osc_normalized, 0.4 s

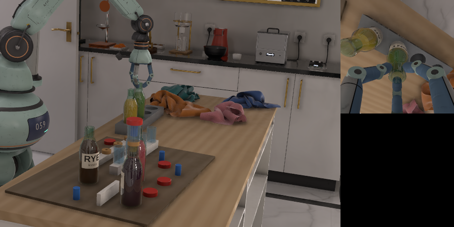R 369 326 181, 0 -1 -100, 0 100 -1, 22, tips 0 -19 145, 17 9 145, -17 9 145. Base. Camera 1070 -1643 604, -26 93 -25, 96 29 6

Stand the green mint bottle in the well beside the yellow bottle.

[0.003, -0.001, -0.076, 0.000, 0.000, 0.000, 0.90, 0.000, 0.000, 0.000, 0.000, 0.000, 0.000, 0.000, 0.000, 0.000, 0.000, 0.000, 0.000]
